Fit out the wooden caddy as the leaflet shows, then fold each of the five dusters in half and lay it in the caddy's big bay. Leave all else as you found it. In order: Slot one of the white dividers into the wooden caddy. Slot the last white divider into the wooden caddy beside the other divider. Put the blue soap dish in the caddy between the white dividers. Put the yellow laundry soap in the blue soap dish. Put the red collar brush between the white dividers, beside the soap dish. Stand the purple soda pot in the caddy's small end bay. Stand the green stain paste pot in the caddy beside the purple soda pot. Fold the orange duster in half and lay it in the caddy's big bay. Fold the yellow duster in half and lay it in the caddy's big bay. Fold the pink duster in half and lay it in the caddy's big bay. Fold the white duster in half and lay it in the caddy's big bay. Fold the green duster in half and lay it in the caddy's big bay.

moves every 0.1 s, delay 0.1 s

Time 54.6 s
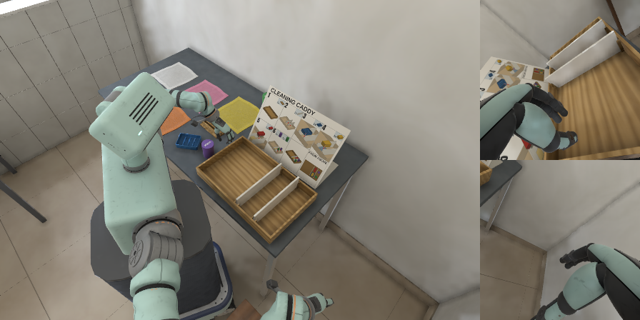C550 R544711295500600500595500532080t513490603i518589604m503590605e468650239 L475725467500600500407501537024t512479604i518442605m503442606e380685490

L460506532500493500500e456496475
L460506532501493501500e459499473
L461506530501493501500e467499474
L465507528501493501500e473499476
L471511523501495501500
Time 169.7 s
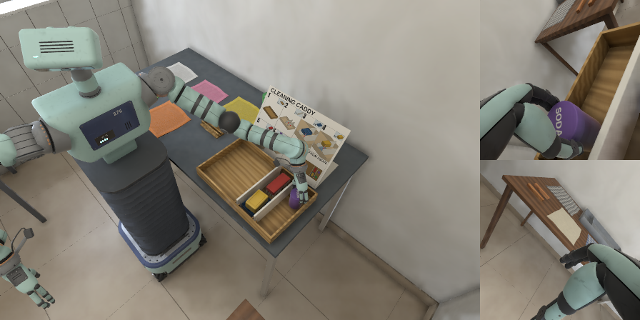C550 R355711308500600500569500427080t513490603i518589604m503590605e273651354 L555742404500600500466500594054t512494605i518426606m503428605e486694461

Lt500501500i500498500m500498500
Lt500502500i500498500m500498500
L499498501t500506500i500494500m500494500
Lt500508500i500493500m500494500
Lt500506500i500495500
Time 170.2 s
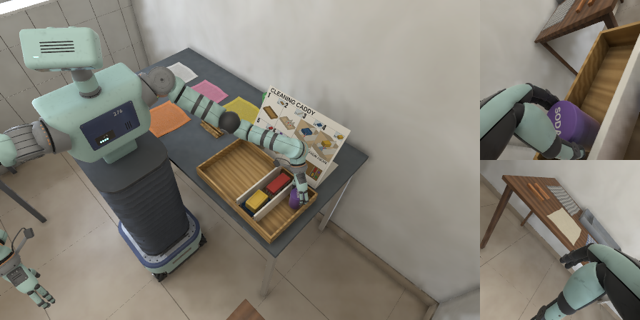C550 R356711308500600500569500427080t513490603i518589604m503590605e273651354 L555742404500600500466500594065t512499605i518420606m503422605e486694461

Lt500502500i500499500
Li500502500
hold
Lt501499500
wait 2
L499494501
L499488501
L499482501
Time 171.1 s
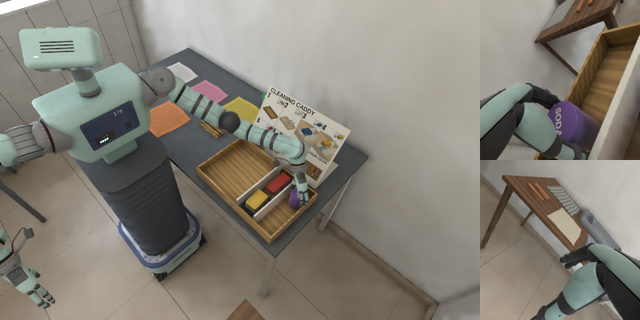C550 R356711308500600500569500427080t513490603i518589604m503590605e273651354 L555741404500600500466500594068t513501605i518420606m503420605e486694462

L499476502
L499469503
L496465505499499500500
L486470514499495500500
L477479523500493501500
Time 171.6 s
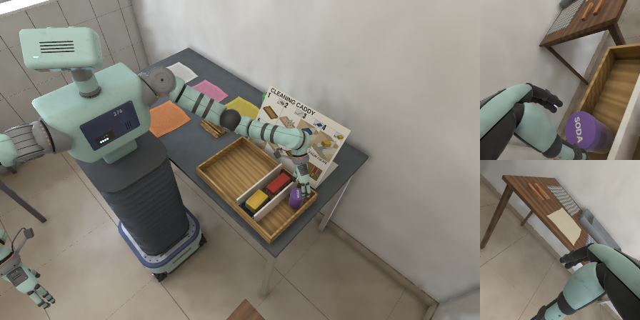C550 R356711308500600500569500427080t513490603i518589604m503590605e273651354 L554726405501600500464501593068t513501605i518420606m503420605e486697468

L483489518500495501500
L494496507
hold
hold
L499499501
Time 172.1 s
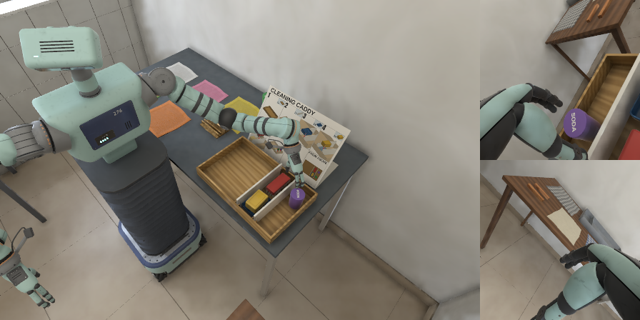C550 R356711308500600500569500427080t513490603i518589604m503590605e273651354 L548722411500600500459500591068t513501605i518420606m503420605e485701473

hold
L491498510500498500500t500506500i500494500m500494500e494509506
L477498524500493500500t500507500m500493500
L467498534500490500500i500495500
L464498537500489500500
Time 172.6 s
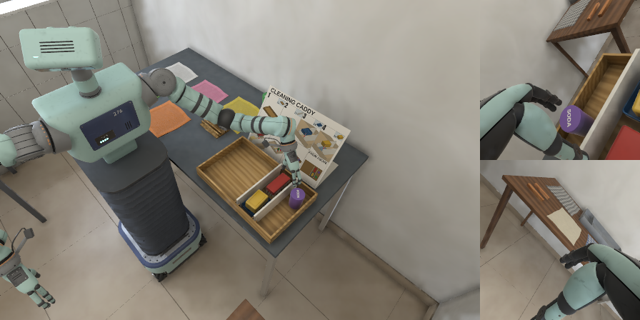C550 R356711308500600500569500427080t513490603i518589604m503590605e273651354 L542722418501600500452500588079t513506604i518414605m503415605e479708483

L464498537500489501500
L465498536500489501500e476515535
L466499536500489501500e475513534
L466499537500490501500e474510535
L467499539501490502500e473507535
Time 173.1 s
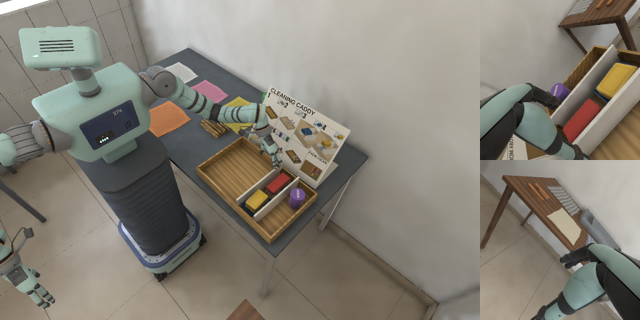C550 R355711308500600500569500427080t513490603i518589604m503590605e273650354 L523722438501600499435501576080t513507604i518416606m503413605e465717504

L469499541501489502500e472504535
L472500543500490501500e469503534
L474500544500490501500e466502533
L477500545501490501500e464500530
L480501547501490501500e462499527
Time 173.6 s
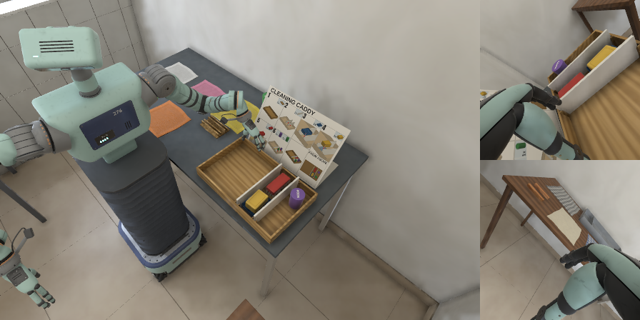C550 R355711309500600500569500427080t513490603i518589604m503590605e273650354 L507721461501600499421501561080t513507604i518416606m503413605e447719522

L482502548500490501500e460498525
L482502548500491501500e458497521
L483501548501491500500e458496517
L483501548501490500500e458495513
L484501548500490501500e460495510
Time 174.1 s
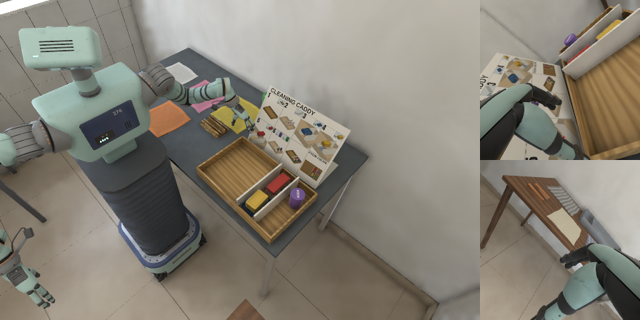C550 R355711309500600500569500427080t513490603i518589604m503590605e273650354 L498723487501600499411501546080t513507604i518416606m503413605e423718533

L486501549501490501500e462494508
L490502549501490500500e468494504
L494502550500490500500e474495502
L499502550500489500500e483495503
L504502549501489500500e493495504
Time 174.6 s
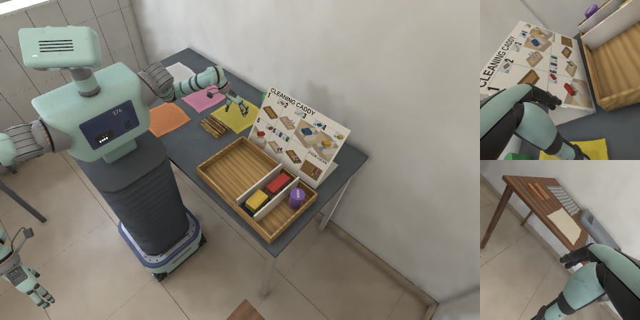C550 R355711309500600500569500427080t513490603i518589604m503590605e273650354 L492724514500600499404501528080t513507604i518416606m503413605e407715535

L510501549501490501500e502496505
L515501548501490500500
L521502545501489500500
L528503542501490500500e525497506
L533503537501491500500e532499503
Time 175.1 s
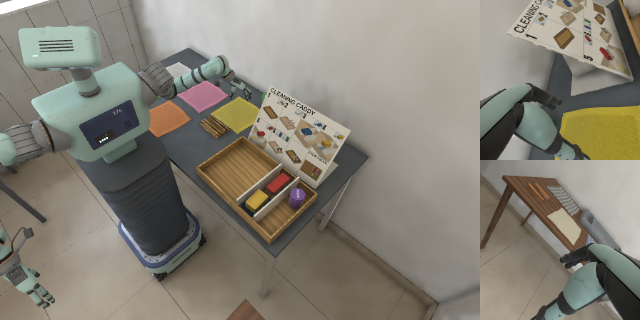C550 R355711309500600500569500427080t513490603i518589604m503590605e273650354 L500725540500600499400500509080t513507604i518416606m503413605e414712539

L537504530501492500500e536499501
L538504524501493499500
L536503519501494499500
L532502515502495499500
L526501511502496499500
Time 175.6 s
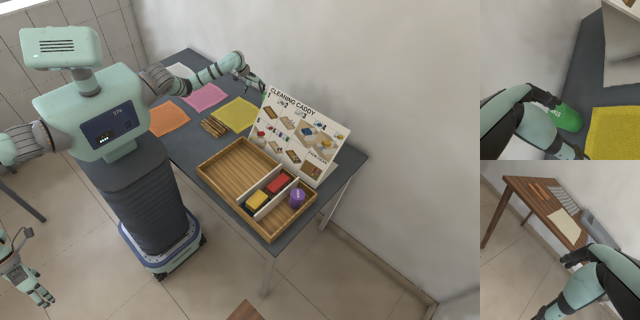C550 R355711309500600500569500427080t513490603i518589604m503590605e273650354 L519728555499600499400499496080t513507604i518416606m503413605e432709540

L519501508501497499500
L513500506
L508499503501499500500
hold
L501499500
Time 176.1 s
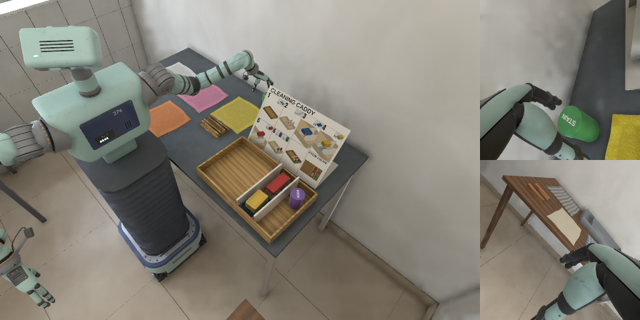C550 R355711309500600500569500427080t513490603i518589604m503590605e273650354 L527729559499600500400499492080t513507604i518416606m503413605e438708539

hold
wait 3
L500499499
hold
hold
L500499500
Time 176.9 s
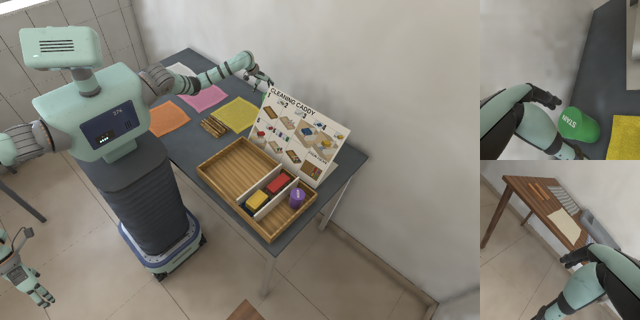C550 R355711309500600500569500427080t513490603i518589604m503590605e273650354 L528729558500600500400500492080t513507604i518416606m503413605e439708539

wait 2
L503500502
L507502504
L511503506
L514505507
L514508507
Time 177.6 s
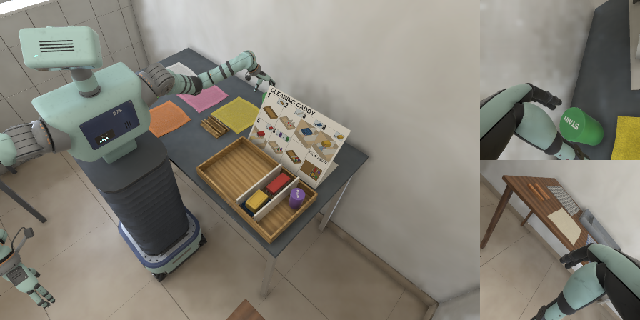C550 R355711309500600500569500427080t513490603i518589604m503590605e273650354 L532731561500600500400500492080t513507604i518416606m503413605e443706538

L513511507
L508514504
L503516502
L500516501e501508492
L499515500
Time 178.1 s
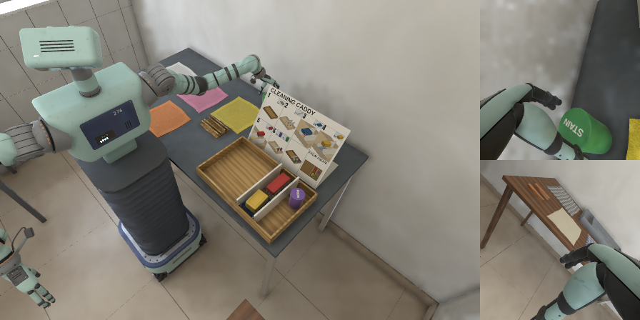C550 R356711309500600500569500427080t513490603i518589604m503590605e273650354 L536739563499600500400499492080t513507604i518416606m503413605e447707536

L500512499
L500508499
hold
hold
hold
